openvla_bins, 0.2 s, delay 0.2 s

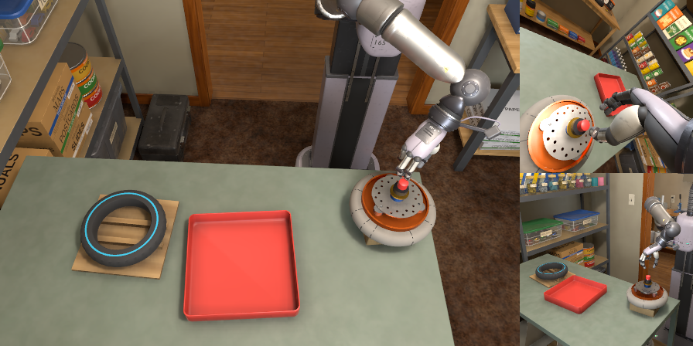R 332 -8 918, 0 58 82, -81 47 -33, 33, tips 12 17 104, 20 62 105, 5 62 105, -9 34 56. Base. Camera 984, 0 -58 -81

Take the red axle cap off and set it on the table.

126 137 143 128 128 128 104 128 128 128 128 128 128 128 128 128 128 128 128 128 128 128
